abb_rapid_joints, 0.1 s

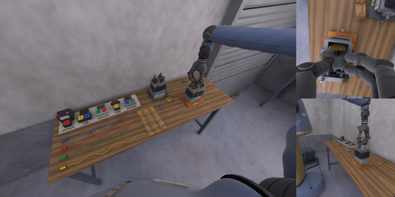R joints 100 49 -108 85 -80 7 102, 839 -438 207, 0 0 -100, 91 41 0, 0, tips 0 -12 158, 15 7 159, -15 8 159. Torso joints 759. Base. Head -4 47. Camera 137 -13 794, 67 -4 -74, -6 -100 0
MoveAbsJ [99.7,48.7,-107.9,85.4,-80.0,6.9,102.4], vmax, fine, tool0;
g_MoveTo 0.0;
Set_thumb [0.0,-11.5,157.8];
Set_index [15.2,7.1,158.6];
Set_middle [-15.2,7.7,158.8];
Set_torso [759.4];
Set_base [0.0,0.0,0.0];
Set_head [-3.6,47.5];

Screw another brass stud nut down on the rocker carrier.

MoveAbsJ [99.1,48.7,-106.6,85.6,-81.0,6.3,126.1], vmax, fine, tool0;
Set_thumb [0.0,-9.2,156.1];
Set_index [15.2,6.1,157.9];
Set_middle [-15.2,6.9,158.0];
Set_torso [755.0];
Set_head [-3.5,47.5];
